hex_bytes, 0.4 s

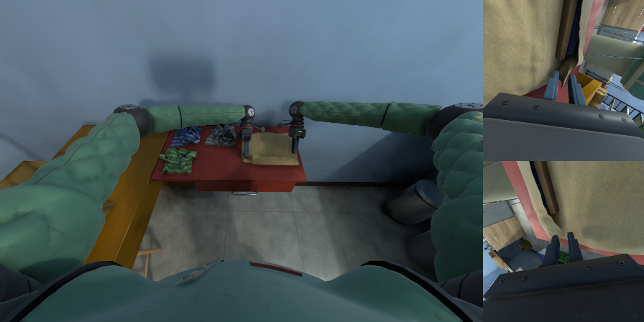R 278 641 561, -1 79 -61, 1 61 79, 17. L 25 639 541, -1 64 -77, 0 -77 -64, 19. Base. Head 0 52. Camera 1433, 0 79 61, 100 0 0

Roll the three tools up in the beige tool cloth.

7F98996386C17FD803CBA7FA7675D39A780E810CB2800800800800800
